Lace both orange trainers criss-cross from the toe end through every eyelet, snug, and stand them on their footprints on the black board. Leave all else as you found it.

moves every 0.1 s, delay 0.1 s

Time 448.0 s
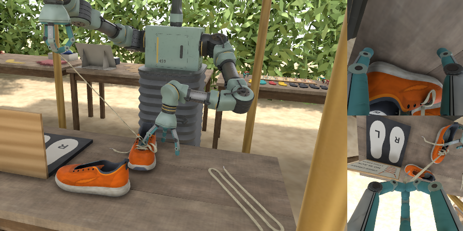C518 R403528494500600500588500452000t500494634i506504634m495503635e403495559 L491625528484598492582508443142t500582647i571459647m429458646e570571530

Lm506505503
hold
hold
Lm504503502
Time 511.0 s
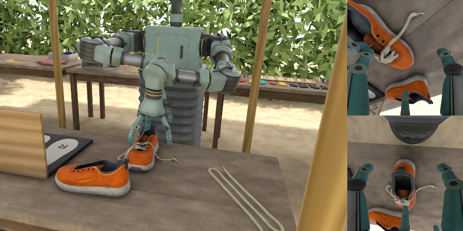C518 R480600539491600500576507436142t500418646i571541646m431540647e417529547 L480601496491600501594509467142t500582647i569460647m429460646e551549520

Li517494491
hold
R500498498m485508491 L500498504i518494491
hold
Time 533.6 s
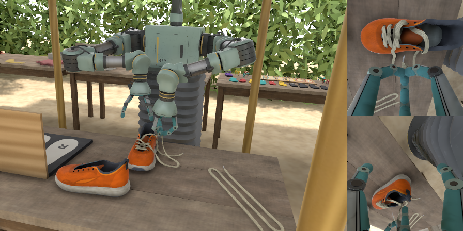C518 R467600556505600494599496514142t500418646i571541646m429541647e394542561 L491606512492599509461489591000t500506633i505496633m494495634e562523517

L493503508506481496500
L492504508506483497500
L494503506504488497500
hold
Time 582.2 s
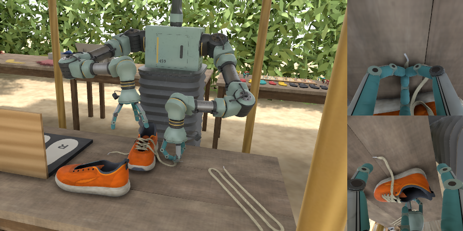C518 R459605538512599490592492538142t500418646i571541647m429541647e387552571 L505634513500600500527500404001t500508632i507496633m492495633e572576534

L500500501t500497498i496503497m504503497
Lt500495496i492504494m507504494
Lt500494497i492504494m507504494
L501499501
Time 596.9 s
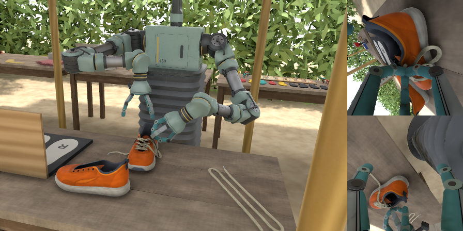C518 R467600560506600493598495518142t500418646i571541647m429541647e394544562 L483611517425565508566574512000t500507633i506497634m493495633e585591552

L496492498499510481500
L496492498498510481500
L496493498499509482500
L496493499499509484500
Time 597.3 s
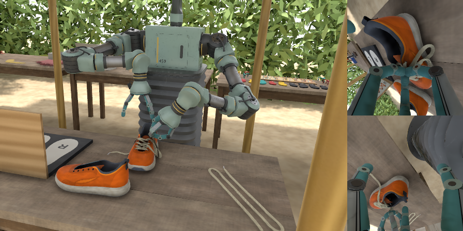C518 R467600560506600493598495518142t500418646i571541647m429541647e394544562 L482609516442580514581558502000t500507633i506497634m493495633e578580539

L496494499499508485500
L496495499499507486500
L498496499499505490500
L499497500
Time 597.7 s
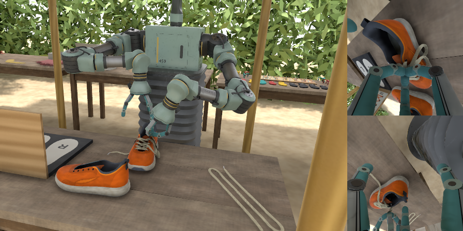C518 R467600560506600493598495518142t500418646i571541647m429541647e394544562 L481608516459589518590543494000t500507633i506497634m493495633e571571531

hold
hold
hold
R497505484500501500500 L500499501
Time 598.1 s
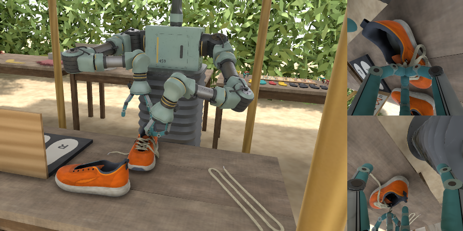C518 R467600560506600493598495518142t500418646i571541647m429541647e394544562 L481608516461590518591540492000t500507633i506497634m493495633e568569529

R494511468500503500500 L499500502
R491516455500504500500
R491518454500504500500 L499500502
R493523467e500523508 L500500502502502502500e497507503
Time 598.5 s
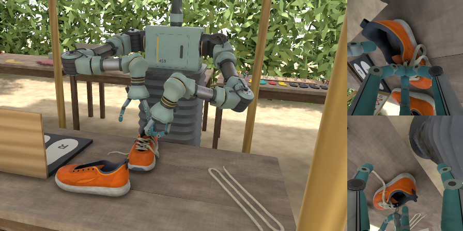C518 R464604549506600493599495515142t500418646i571541647m429541647e392547564 L481608516461590518591540492000t500507633i506497634m493495633e568569529

R497527484e502528509 L500501502503504505500
R499527497 L500501501504505506500
R501523501 L500501501504505506500
R501520501 L500500501504505505500
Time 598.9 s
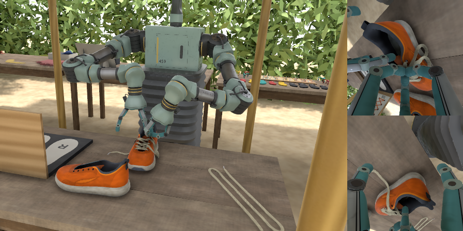C518 R463613543506600493599495513142t500418646i571541647m429541647e393554567 L480609516458588523589545490000t500507633i506497634m493495633e568572530

R501519501 L500501501504505505500
R500514500 L500501500505506507500
R500508500m497499500 L500501499507507509500
R500503500m496499499 L500501499508508510500
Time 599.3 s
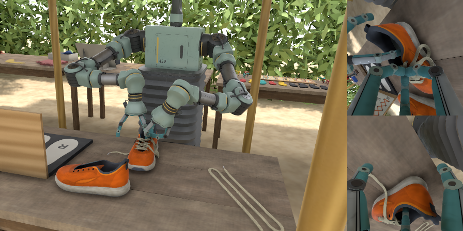C518 R463619543506600493599495514142t500418646i571541647m432542647e393560569 L480609516454583530585551487000t500507633i506497634m493495633e568573531

R500502500 L500501499508508510500
L500502500507508510500
Rm496499499 L501502499506508509500
R500500501 L501502499506508509500
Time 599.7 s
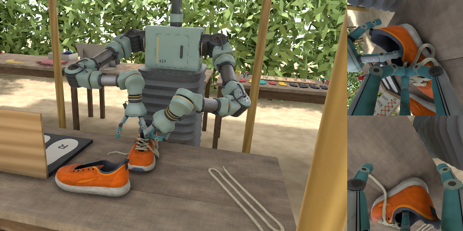C518 R463620543506600493599495514142t500418646i571541647m431542647e393561569 L480610516448574543577562485000t500507633i506497634m493495633e567575533

R500500501500501501500m495499499 L500501499506508509500
L499502499508509510500
L499503499509509511500
Rm497498499 L499503499507507509500
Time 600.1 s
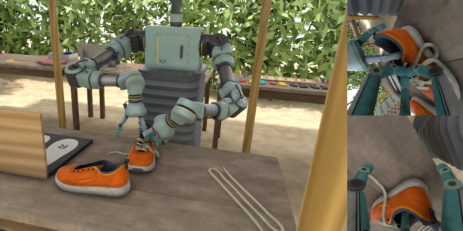C518 R463620543505600492599496513142t500418646i571541647m428541647e393561569 L480611516446564554568571483000t500507633i506497634m493495633e564577533

Rm498498499 L498502500
L499501501
hold
hold
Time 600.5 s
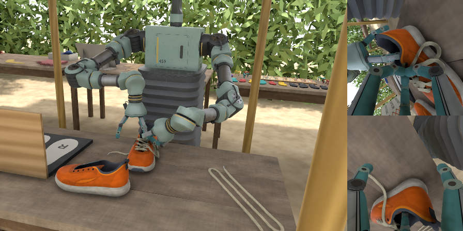C518 R463620543505600492599496513142t500418646i571541647m428541646e394561569 L479612516444558560563576484000t500507633i506497634m493495633e560577533

hold
Rm499498500 L500499500
L500498499
L499498498
Rm500499500
L499499499
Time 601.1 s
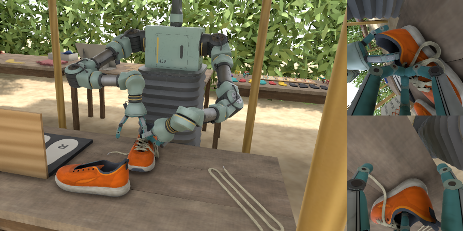C518 R463620543505600492599496513142t500418646i571541647m428541646e394561569 L479612515444558559563576484000t500507633i506497634m493495633e559577533

L499500500
hold
hold
Rm500498500
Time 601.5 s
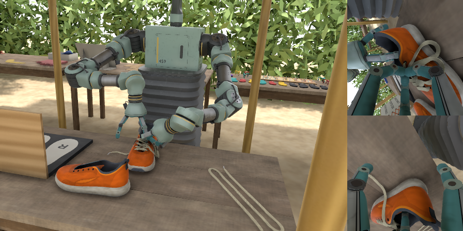C518 R463620543505600492599496513142t500418646i571541647m429541646e394561569 L479612515444558559563576484000t500507633i506497634m493495633e559576532

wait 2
R501494502
R501489503m500498501
R501485503
R500485502
R500485501m502499501
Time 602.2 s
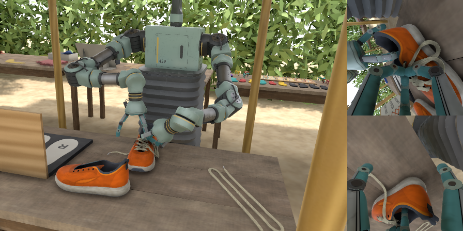C518 R463618543505600492599496513142t500418646i571541647m427540646e393559568 L479612515444558559563576484000t500507633i506497634m493495633e559577532

R500484501
R501484501m502500501
R501483501
R501480501m500501500
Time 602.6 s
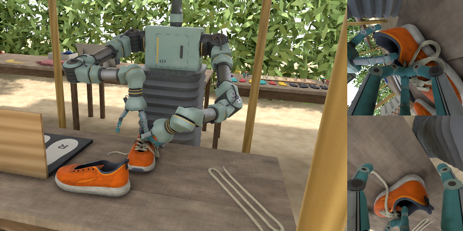C518 R463613543505600492599496513142t500418646i571541647m429540647e393555567 L479612515444558559563576484000t500507633i506497634m493495633e559577532

R501476503
R503476516500499500500e498485496
R505478531500497500500
R507481542500496500500
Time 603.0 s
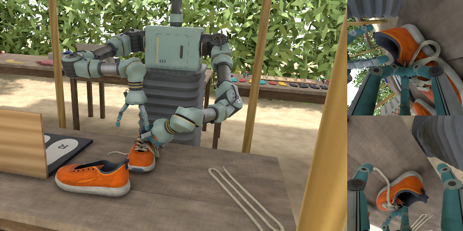C518 R463606544505600493599496513142t500418646i571541647m429540647e393549565 L479612515444558559563576484000t500507633i506497634m493495633e559576532

R507484544500496500500
R505488532500497500500
hold
hold
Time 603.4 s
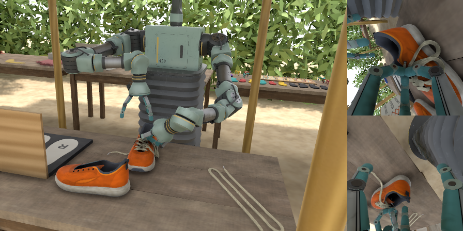C518 R466601558505600492598496517142t500418646i571541647m429540647e393544563 L479612515444558559563576484000t500507633i506497634m493495633e559576532

hold
R501499501
hold
L501498501t500498498i496502496m504503496
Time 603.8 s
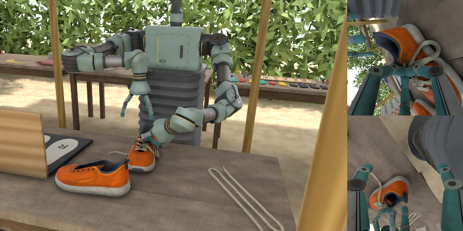C518 R466600559506600493598496518142t500418646i571541647m429540647e393543562 L479612515444558559563576484000t500507633i506497634m493495633e559576532

L502498500t500504499i502498498m499500498
Lt500507500i507496499m495497499
Lt500507500i507495499m494497499
L501498501m495497500
L501497501
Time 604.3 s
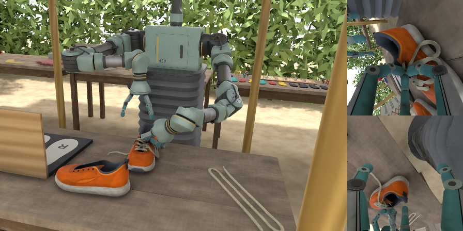C518 R466600559506600493598496518142t500418646i571541647m429540647e393543562 L479612514444558559563576484009t500513633i511494632m489493632e559576532

L504495499
L506493497
L508492496m501500500
L508489496
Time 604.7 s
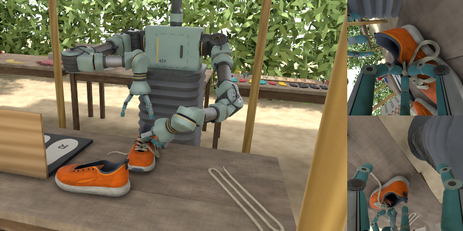C518 R466600559506600493598496518142t500418646i571541647m429540647e393543562 L480611514444558559563576484015t500515632i513492632m486492632e559576532

L506477496
L504466497
L501469498
L501482500
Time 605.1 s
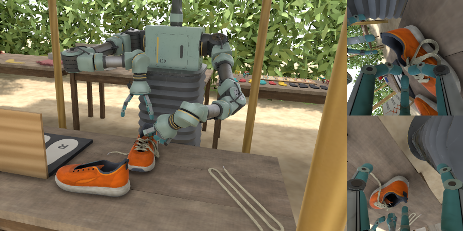C518 R466600559506600493598496518142t500418646i571541647m429540647e393543562 L482605512444558559563576484014t500515632i513492632m487492632e562572530

hold
R500499501
hold
Lt500504500i503498500m496498500
Lt500512500i511494500m489494500
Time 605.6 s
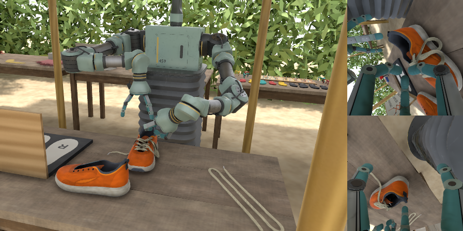C518 R466600559506600493598496518142t500418646i571541647m429540647e393543562 L482601511444558559563576484014t500515632i513492632m487492632e562570529

Lt500518503i517490505m482490505
Lt500518510i518490513m481490513
Lt500525513i522487513m478488513
Lt500527510i523487508m477487508
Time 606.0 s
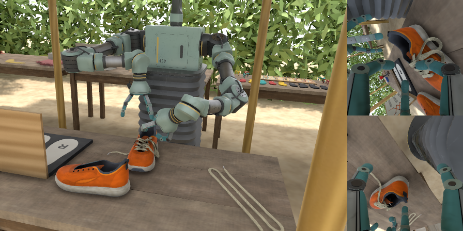C518 R466600559506600493598496518142t500418646i571541647m429540647e393543562 L482601511444558559563576484057t500536640i532481641m468481641e562570529

Lt500529504i525486503m475486503
Lt500526501i525486501m476486501
Lt500522500i521488500m480488500
Li512493499m488493499
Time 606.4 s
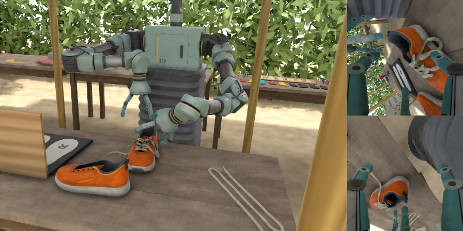C518 R466600559506600493598496518142t500418646i571541647m429540647e393543562 L482601511444558559563576484128t500572647i563464648m438464647e562570529

R500499501 L500498502500500499500t500507499
R488499493500501498500 L508497506498498491500t500503499
R470499481500502496500 L518495513495494480500t500501499
R455500469501503494500e453512547 L526493520493490471500
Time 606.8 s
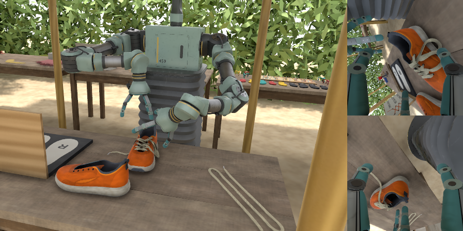C518 R465600558506600493598495517142t500418646i571541647m429540647e393544563 L483600512447561558567573484142t500582647i571459647m430459647e563570529

R450500461501503493500e457512548 L528492526491488467500
R455500455501503493500e470510537 L523493531490486467500
R462500448500503493500e484508523 L517494534489485467500
R477500442500503493500 L507495537489484468500
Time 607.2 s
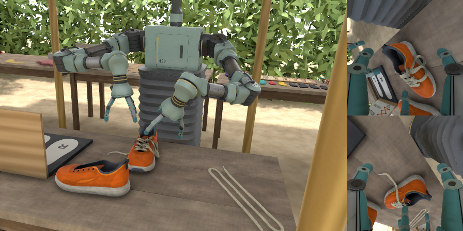C518 R449600545514599494598487514142t500418646i571541647m429540647e379547578 L492599520467584543590542489142t500582646i571459647m430459646e574562526

R490500439501503493500 L497496538488483469500
R507500438501503493500 L486497537486483470500e455462480
R519500441501503493500 L478499535484483471500
R531500444500503493500 L472499533482482472500
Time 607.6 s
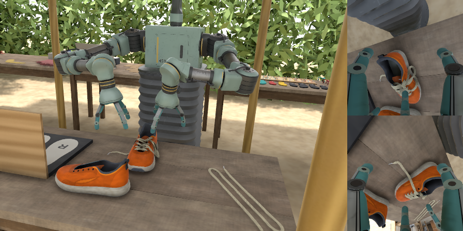C518 R445601524523597495597478510142t500418646i571541647m429540647e380549577 L492599532493597525600506504142t500582646i571459647m430459646e569549521

R538499449500503493500 L470500530481481473500
R544499453500503493500 L468500528479481474500
R547499456500503493500 L468501526478482475500
R539505469500502495500 L475506519483486481500
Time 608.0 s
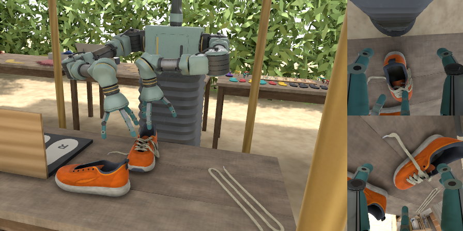C518 R457601506531595495595470506142t500418646i571541647m429540647e393551565 L483599541521598503594479526142t500582646i571459647m430459646e541533518

R525513485 L487513511490492489500e456497513
R512520499 L498520503e487518505
R507523504 L503523500
R505520505 L503521499
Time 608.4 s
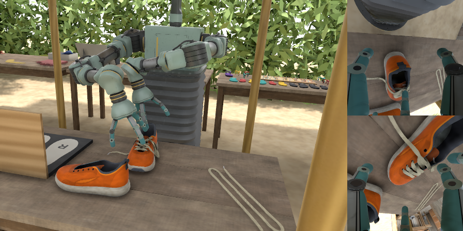C518 R465606500534594495594466505142t500418646i571541647m429540647e403554559 L478604545534594494588471538142t500582646i571459647m430459646e520528523

R503515504 L502516500
R501511502 L501511501
R501509501 L502509501
R502509501 L502508501
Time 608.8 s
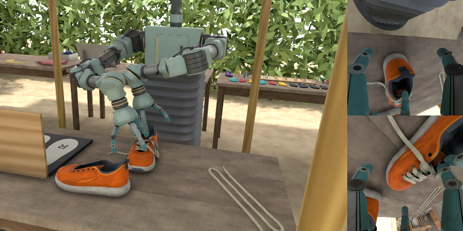C518 R466612501534594495594466505142t500418646i571541647m429540647e404559560 L479610544534594494588471538142t500582646i571459647m430459646e521533523

R503508501 L502509500
R502508499 L502508501
R502507497 L503507501
R502506496 L503506501
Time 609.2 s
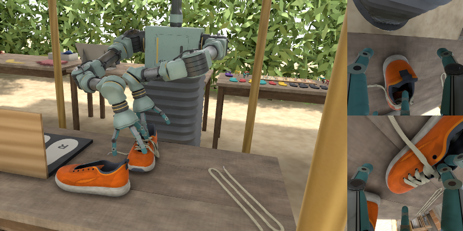C518 R466615500534594495594467505142t500418646i571541647m429540647e405561561 L479613544534594494588471538142t500582646i571459647m430460646e521536523

R504505498 L504505501
R505504499 L505505500
R506504500 L506505500m499499500
L505504500
